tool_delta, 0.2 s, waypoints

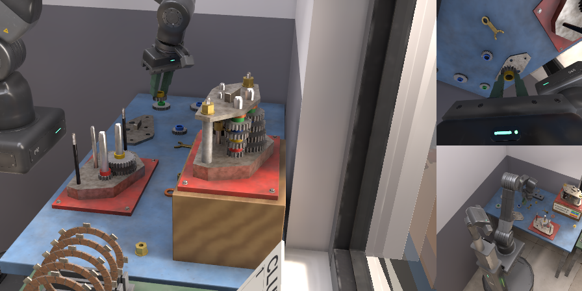R -140 416 1181, -22 94 26, -75 1 -66, 22. Base. Camera 566, 1 44 90, 100 -3 0

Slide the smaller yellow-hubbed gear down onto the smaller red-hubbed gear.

R521554469499500500478 B500500500
